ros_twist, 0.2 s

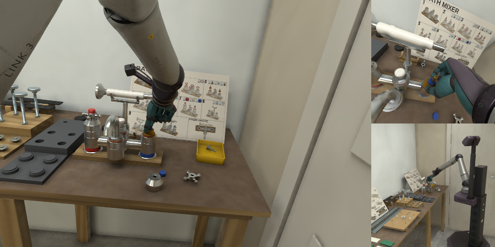R 645 -9 125, -1 30 -95, 99 11 3, 17, tips 16 24 125, 15 68 126, 6 43 74, -10 40 66, -21 39 59. Base. Camera 35 -284 407, 90 23 -36, 29 -95 12

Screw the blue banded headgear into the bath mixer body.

twist: {linear: {x: 0.004, y: -0.004, z: -0.002}, angular: {x: 0.00, y: 0.01, z: 0.79}}
gripper: {position: 0.016}
thumb: {thumb_x: 0.000, thumb_y: 0.000, thumb_z: 0.000}
index: {index_x: 0.000, index_y: 0.000, index_z: 0.000}
middle: {middle_x: 0.000, middle_y: 0.000, middle_z: 0.000}
ring: {ring_x: 0.000, ring_y: 0.000, ring_z: 0.000}
little: {little_x: 0.000, little_y: 0.000, little_z: 0.000}
cmd_vel: {linear: {x: 0.000, y: 0.000}, angular: {z: 0.00}}
